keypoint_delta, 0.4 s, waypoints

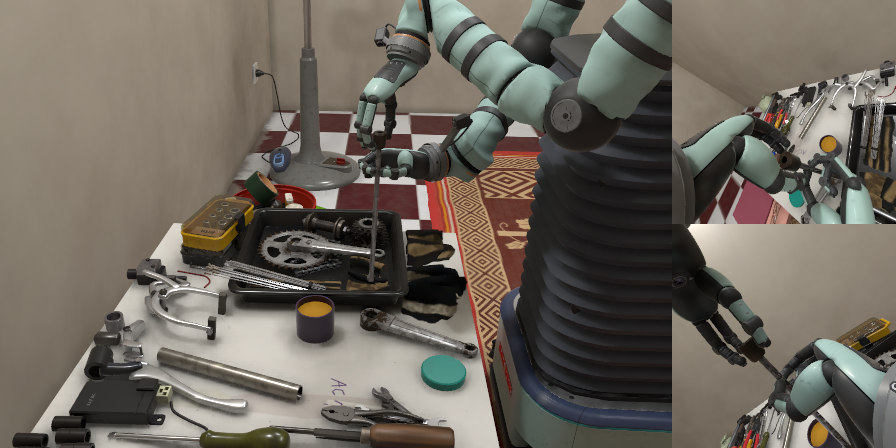R 58 364 856, -44 0 -90, -90 0 44, 0, tips 15 30 89, 16 45 92, 5 38 53. L 62 307 864, 0 100 2, 62 -2 79, 39, tips 13 -14 104, 18 -65 105, 4 -65 105. Camera 969, 0 46 89, 100 0 0

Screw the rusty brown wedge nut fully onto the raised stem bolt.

R500500500504500498496500502t501509496i502492495m500500500 L502502501495501493505499496
